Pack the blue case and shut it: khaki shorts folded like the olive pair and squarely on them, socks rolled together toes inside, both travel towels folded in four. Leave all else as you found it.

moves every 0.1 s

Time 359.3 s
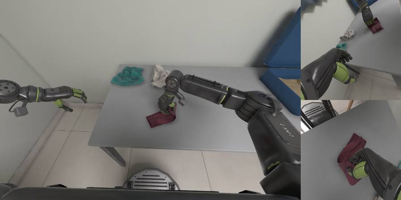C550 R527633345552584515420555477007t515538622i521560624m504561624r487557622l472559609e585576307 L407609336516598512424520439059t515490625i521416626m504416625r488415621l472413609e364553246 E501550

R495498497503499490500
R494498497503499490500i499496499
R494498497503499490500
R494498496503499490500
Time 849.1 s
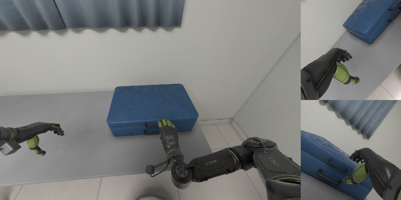C542 R512624332488571570487429569067t515506624i521588626m504588625r488588622l473589609e597598294 L393611310500600500479500402072t515497625i521410626m504409626r488408622l472407608e365553215 E493542

R532477498489496498500i500505500l500506498
R525483499492497499500r500503500
R512492499496499500500 Lr500499500
hold
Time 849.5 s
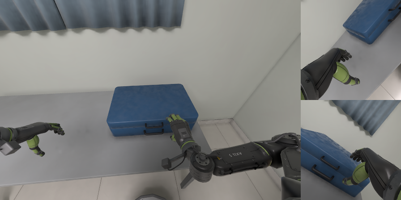C542 R521617332487578561483438576076t514501624i521593626m504593625r488593622l473594607e608586291 L393611310500600500479500402078t515500625i521407626m504406626r487407622l472405607e365553215 E493542

hold
hold
hold
hold
R501501500 L501498498
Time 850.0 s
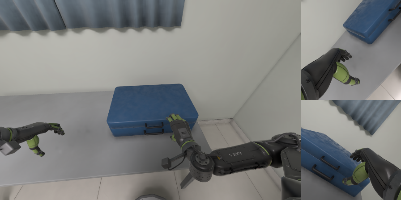C542 R522617332487579560484438577077t515501624i521593626m504593625r488593622l473595607e608586291 L393611310500600500479500402078t515500625i521407626m504406626r487406622l472405607e365553215 E493542

R500502501
hold
hold
hold
